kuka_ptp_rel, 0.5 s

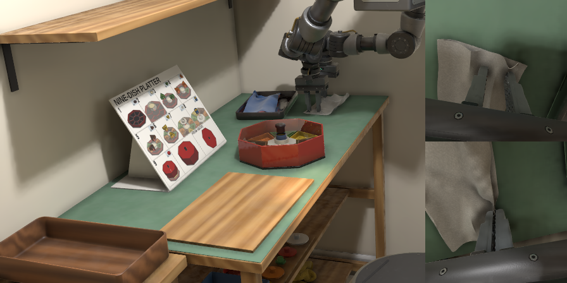R joints 14 0 -12 82 20 -92 66, 509 -223 24, 7 -2 -100, 96 26 6, 2. L joints 39 -13 -52 45 -67 -63 38, 451 -67 14, -1 -4 -100, 97 26 -2, 25. Torso joints 907. Base. Camera -870 1877 695, 65 -69 -31, -74 -66 -10

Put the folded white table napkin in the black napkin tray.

R: PTP_REL {A1 0.00, A2 0.03, A3 -0.01, A4 0.09, A5 0.01, A6 -0.08, A7 -0.01}
R: GRIP(0.0)
L: PTP_REL {A1 0.30, A2 0.04, A3 -0.09, A4 -0.23, A5 0.50, A6 0.22, A7 -0.42}
L: GRIP(32.2)
